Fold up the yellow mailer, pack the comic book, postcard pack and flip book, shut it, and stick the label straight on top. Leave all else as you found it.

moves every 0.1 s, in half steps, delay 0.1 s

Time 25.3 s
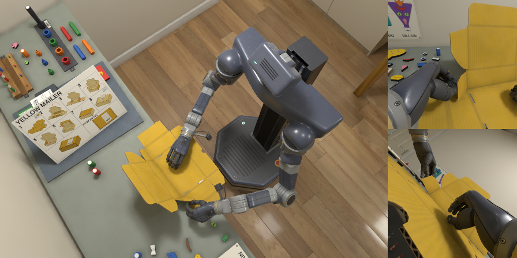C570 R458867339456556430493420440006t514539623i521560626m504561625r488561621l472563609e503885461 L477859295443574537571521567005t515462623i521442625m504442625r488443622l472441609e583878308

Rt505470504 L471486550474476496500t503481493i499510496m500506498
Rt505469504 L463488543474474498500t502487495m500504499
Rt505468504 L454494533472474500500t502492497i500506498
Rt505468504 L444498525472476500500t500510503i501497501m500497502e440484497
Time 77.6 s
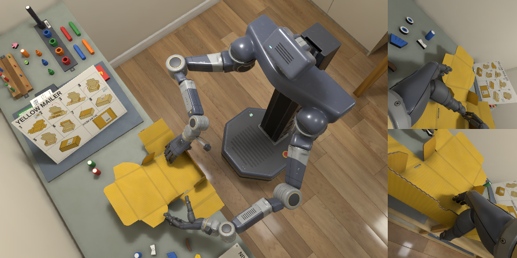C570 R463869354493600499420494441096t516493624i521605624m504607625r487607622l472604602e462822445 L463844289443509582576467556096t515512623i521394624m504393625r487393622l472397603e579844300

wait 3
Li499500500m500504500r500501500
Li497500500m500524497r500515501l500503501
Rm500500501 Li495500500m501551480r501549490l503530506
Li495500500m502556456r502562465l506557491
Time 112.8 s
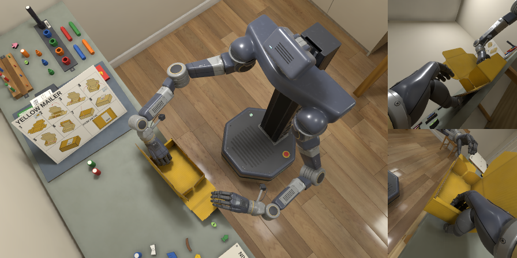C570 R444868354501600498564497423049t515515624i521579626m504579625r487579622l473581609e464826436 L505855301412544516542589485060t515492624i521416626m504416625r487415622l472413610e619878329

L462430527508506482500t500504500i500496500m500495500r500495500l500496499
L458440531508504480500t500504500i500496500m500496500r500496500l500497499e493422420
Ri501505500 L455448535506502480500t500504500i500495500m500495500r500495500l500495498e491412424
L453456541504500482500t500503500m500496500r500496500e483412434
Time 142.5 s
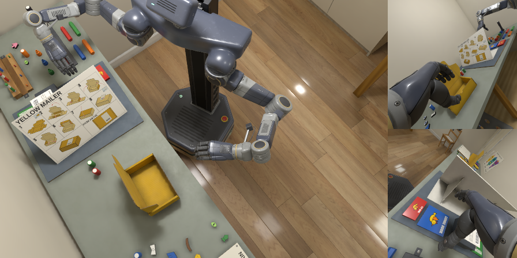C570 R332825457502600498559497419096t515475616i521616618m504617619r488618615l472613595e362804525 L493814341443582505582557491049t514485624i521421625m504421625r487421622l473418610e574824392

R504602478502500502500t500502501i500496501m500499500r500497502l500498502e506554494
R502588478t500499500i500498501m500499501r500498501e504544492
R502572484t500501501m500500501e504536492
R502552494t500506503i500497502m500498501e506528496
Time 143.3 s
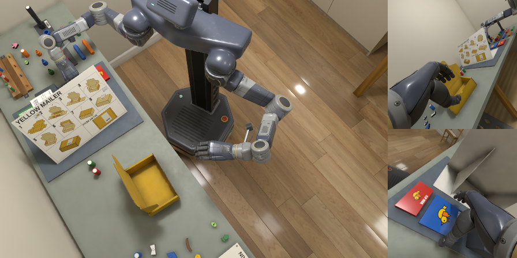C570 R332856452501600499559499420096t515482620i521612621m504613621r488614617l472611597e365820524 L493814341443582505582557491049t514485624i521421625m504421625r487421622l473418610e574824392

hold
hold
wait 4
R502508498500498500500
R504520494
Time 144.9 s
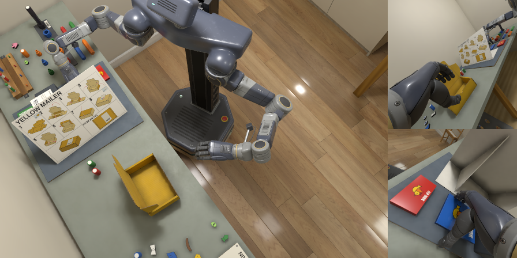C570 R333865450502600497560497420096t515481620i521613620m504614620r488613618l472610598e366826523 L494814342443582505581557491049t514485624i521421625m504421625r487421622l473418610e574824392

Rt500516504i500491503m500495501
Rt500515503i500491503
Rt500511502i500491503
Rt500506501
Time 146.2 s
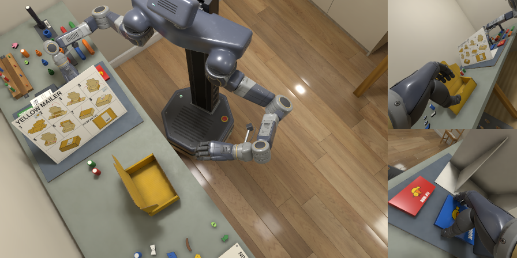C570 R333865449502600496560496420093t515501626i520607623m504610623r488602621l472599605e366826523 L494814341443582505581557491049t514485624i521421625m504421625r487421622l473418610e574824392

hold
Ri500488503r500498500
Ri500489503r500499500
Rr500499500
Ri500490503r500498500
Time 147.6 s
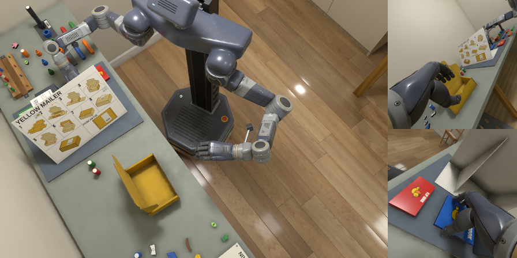C570 R333864449502600497560496420090t515501626i520604625m504609624r488598622l472598606e366826523 L494814341443582505581557491049t514485624i521421625m504421625r487421622l473418610e574824392

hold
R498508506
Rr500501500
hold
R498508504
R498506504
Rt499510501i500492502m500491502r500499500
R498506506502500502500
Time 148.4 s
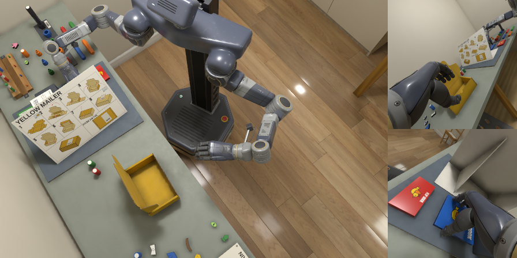C570 R333864449502600497560496420090t516501626i521603625m504609624r488598622l472598606e365825523 L494814341443582505581557491049t514485624i521421625m504421625r487421622l473418610e574824392

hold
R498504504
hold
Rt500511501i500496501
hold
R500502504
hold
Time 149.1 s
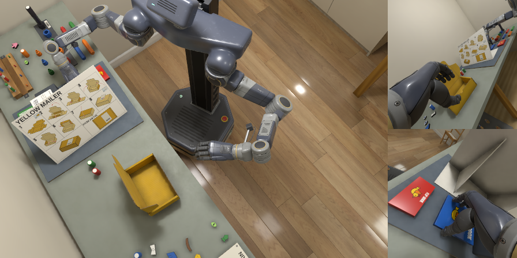C570 R333864449502600496560495420089t515501626i520601626m504608625r488597622l472598606e366825523 L494814341443582505581557491049t514485624i521421625m504421625r487421622l473418610e574824392

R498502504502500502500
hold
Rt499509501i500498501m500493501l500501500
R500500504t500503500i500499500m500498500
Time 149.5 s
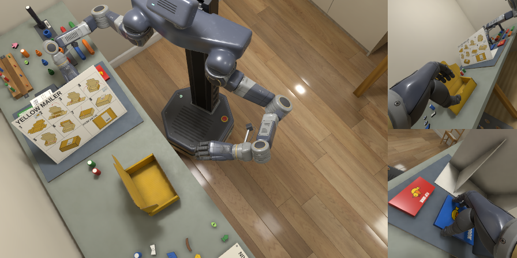C570 R333864449502600496561495421088t515501626i520600626m504609625r488597622l472598606e366825523 L494814341443582505581557491049t514485624i521421625m504421625r487421622l473418610e574824392

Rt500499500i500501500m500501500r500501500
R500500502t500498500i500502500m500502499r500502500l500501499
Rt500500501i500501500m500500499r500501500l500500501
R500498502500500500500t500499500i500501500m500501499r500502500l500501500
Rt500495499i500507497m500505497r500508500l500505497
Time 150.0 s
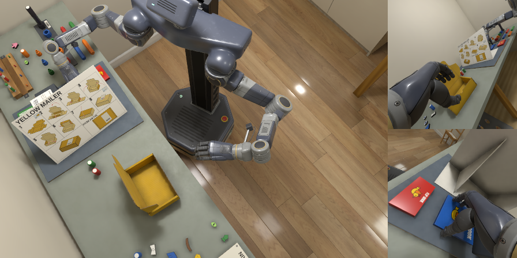C570 R333864449502600497560496420092t515499626i520602625m504610624r488599622l472599605e366825523 L493814341443582505582557491049t514485624i521421625m504421625r487421622l473418610e574824392

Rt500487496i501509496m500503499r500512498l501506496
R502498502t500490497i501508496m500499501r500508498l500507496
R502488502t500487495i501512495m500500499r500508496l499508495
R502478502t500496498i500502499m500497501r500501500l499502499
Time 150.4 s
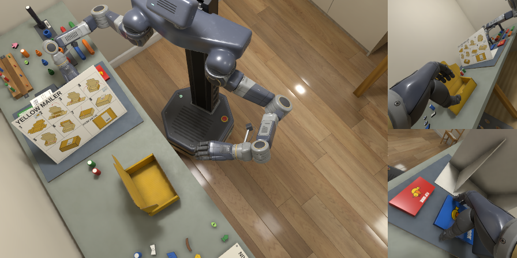C570 R333864450502600496561496421096t515490624i521606624m504612623r488609620l473605602e366825523 L493814341443582505582557491049t514485624i521421625m504421625r487421622l473418610e574824392

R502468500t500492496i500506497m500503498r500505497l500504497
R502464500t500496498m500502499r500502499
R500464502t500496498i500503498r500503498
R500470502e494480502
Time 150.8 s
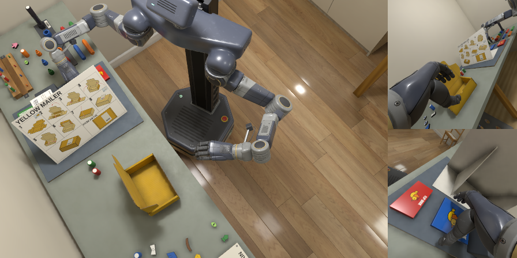C570 R333857450502600497560496420096t515482620i521613621m504613622r488613618l473609599e365822523 L493814341443582505582557491049t514485624i521421625m504421625r487421622l473418610e574824392

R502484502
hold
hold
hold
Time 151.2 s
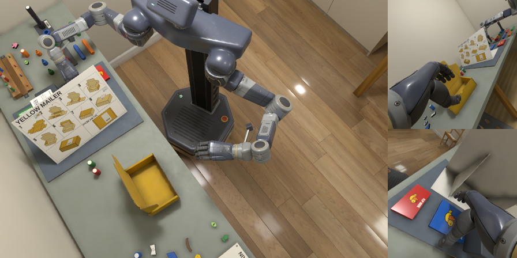C570 R333854450502600497560496420096t515481619i521613620m504613621r487615617l473610598e364820524 L493814341443582505582557491049t514485624i521421625m504421625r487421622l473418610e574824392

hold
R492494502
R480486500
R470474496502500502500
R464466489
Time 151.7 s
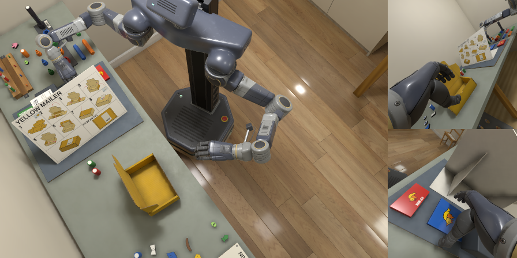C570 R330852449502600497560496420096t515481619i521613620m504613621r488615617l473610598e363819522 L493814341443582505582557491049t514485624i521421625m504421625r487421622l473418610e574824392

R474464478502502502500
R490470470
R504494474
R510520480e498504494
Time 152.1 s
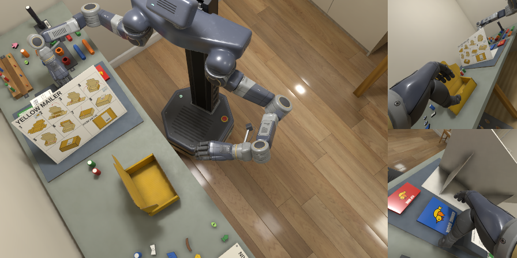C570 R325845444501600498560498420096t515481619i521613620m504613621r488615617l473610598e358814517 L493814341443582505582557491049t514485624i521421625m504421625r487421622l473418610e574824392

R512538490502500500500
R512542496
R510538500
R506528502
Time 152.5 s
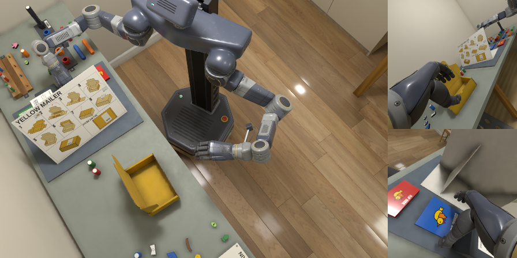C570 R328853442501600499560499420096t515481619i521613620m504613621r488615617l473610598e358816516 L493814341443582505582557491049t514485624i521421625m504421625r487421622l473418610e574824392

R504514502
hold
hold
hold
R502508502
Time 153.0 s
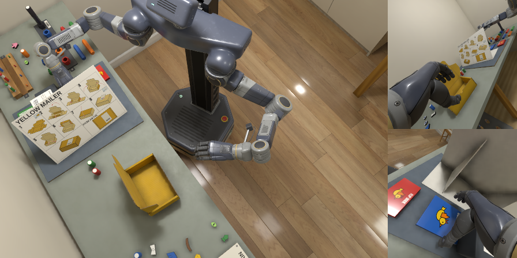C570 R328856442501600499560499420096t515481619i521613620m504613621r488615617l473610598e359819516 L493814341443582505582557491049t514485624i521421625m504421625r487421622l473418610e574824392

R502522502
R502534502
R502540502e506514502
R502536502
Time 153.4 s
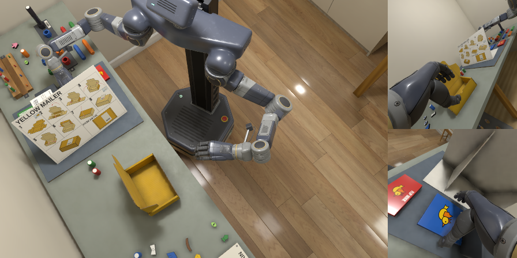C570 R328862442501600499560499420096t515481619i521613620m504613621r488615617l473610598e360821516 L493814341443582505582557491049t514485624i521421625m504421625r487421622l473418610e574824392

R502524502
R502512502
hold
hold
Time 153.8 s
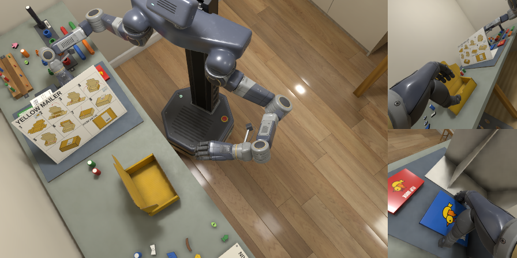C570 R328866442501600499560499420096t515481619i521613620m504613621r488615617l473610598e360823516 L493814341443582505582557491049t514485624i521421625m504421625r487421622l473418610e574824392

R500498502t500502501i500498501r500497502l499498501
Rt500505502i500496502m500498501
Rt500502501i500497501
Rt500505501i500496501
Rt500501501i500497502m500497502r500496502l499500500
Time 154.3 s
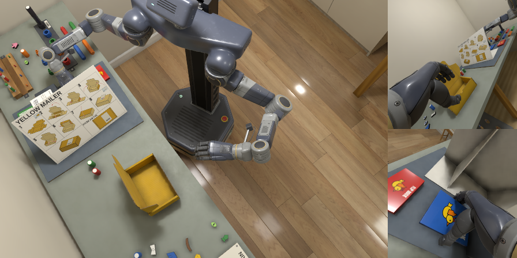C570 R328866442501600499560499420096t515484621i521610622m504612622r488612619l473605601e360823516 L493814341443582505582557491049t514485624i521421625m504421625r487421622l473418610e574824392

Rt500502501i500499501m501500500
Rt500503501i500499500m500498500
R502498502t500501501i500498501m500497502
Rt500502501i500496502m500498501r500495501l500498501
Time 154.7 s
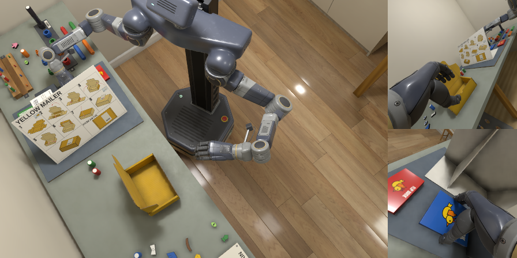C570 R328866442501600499560498420096t516486622i521607624m504610623r488608621l472604603e360823516 L493814341443582505582557491049t514485624i521421625m504421625r487421622l473418610e574824392

R500498502t500509502i500494502m500498501
Rt500516503i500491503m500497500
Rt500516503m500497500
R502498500t500518504i500484503m500491501r500497501l499499500
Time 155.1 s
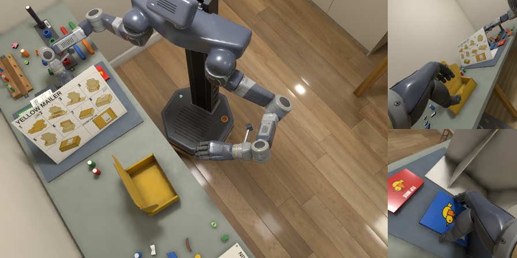C570 R328866442501600499560499420096t516489623i521607624m504607624r488605621l473599605e360823516 L493814341443582505582557491049t514485624i521421625m504421625r487421622l473418610e574824392

Rt499519505i500482504m500492502r500496501l499498501
Ri500484503
Ri500487502m500496501
hold
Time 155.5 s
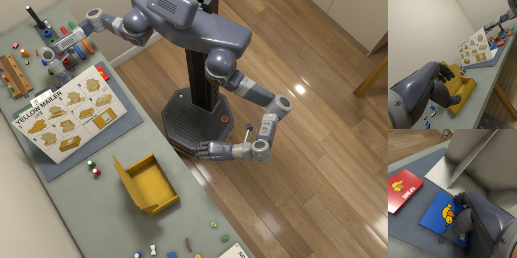C570 R328866442501600499560499420096t515487623i521603625m504603625r488604622l473595607e360823516 L493814341443582505582557491049t514485624i521421625m504421625r487421622l473418610e574824392

hold
Re502512496
Re506532488
Re510546480
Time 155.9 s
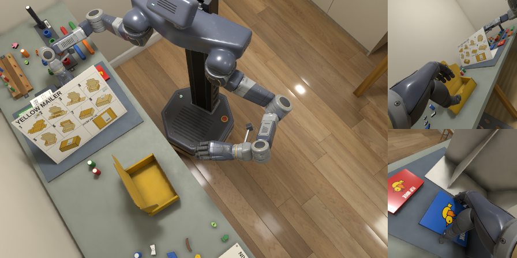C570 R328866442501600499560499420096t515487623i521603624m504604625r488604622l472595607e360824516 L494814341443582505582557491049t514485624i521421625m504421625r487421622l473418610e574824392

Re512550474
Rt501521505i499488503e512548472
Re508538476
hold
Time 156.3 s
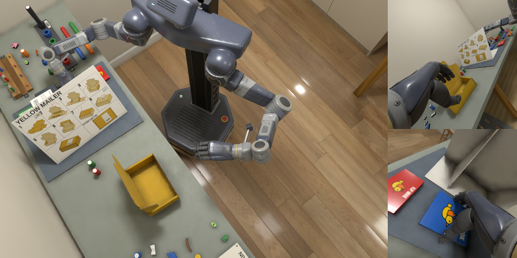C570 R328866442501600499560499420096t515487623i521604624m504604625r488604622l472596607e363834511 L493814341443582505582557491049t514485624i521421625m504421625r487421622l473418610e574824392

hold
hold
hold
Re504512492
Re506522484
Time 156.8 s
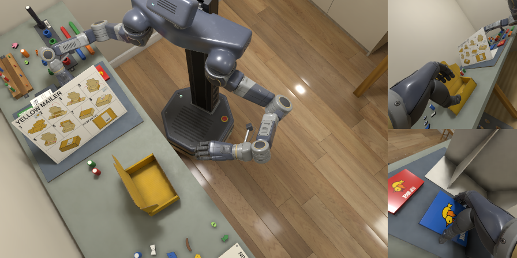C570 R328866442501600500560499420096t515487623i521604624m504604625r488604622l472596607e363836510 L493814341443582505581557491049t514485624i521421625m504421625r487421622l473418610e574824392

Re508524480
R500494502
R500482502
R502464502
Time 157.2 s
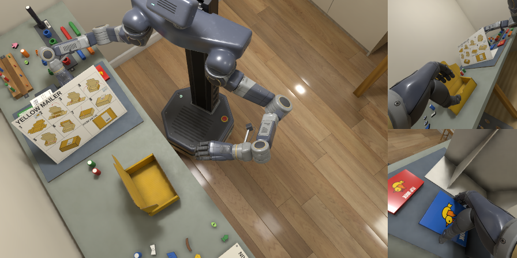C570 R328865442501600500560499420096t516487623i521604624m504604625r488604622l472596607e364839507 L493814341443582505582557491049t514485624i521421625m504421625r487421622l473418610e574824392

R506448502
R520448506
R542456511
R566464519
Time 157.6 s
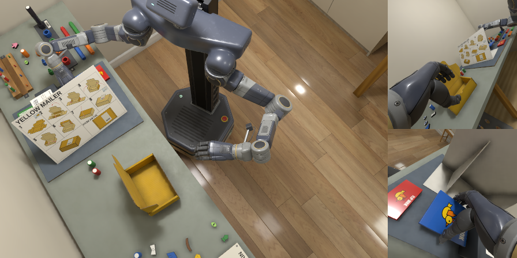C570 R331855443501600499560499420096t516487623i521604624m504604625r488604622l472596607e362837507 L493814341443582505582557491049t514485624i521421625m504421625r487421622l473418610e574824392

R586464527
R598466531
R604468530
R604468528500502500500e536522527
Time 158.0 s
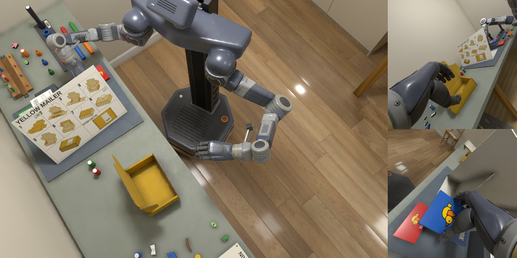C570 R350848448500600499560499420096t516488623i521604624m504604625r488604622l472596607e369842512 L493814341443582505582557491049t514485624i521421625m504421625r487421622l473418610e574824392

R604466526e532512530
R604464522e524504526
R604458514e510496518
R602454502t499521505r500497501e492484512
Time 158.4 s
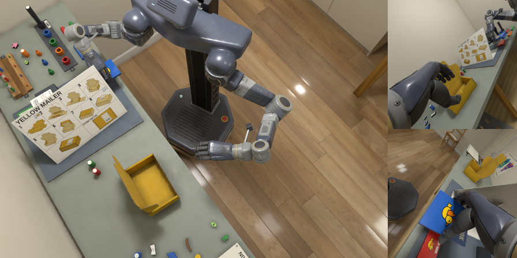C570 R373840453500600499559499419096t516488623i521604624m504604625r488604622l472596607e376845518 L493814341443582505582557491049t514485624i521421625m504421625r487421622l473418610e574824392

R600450493e474468506
R598448481e454450501
R594448471500502496500e438428487
R587446459t499520505e422408467
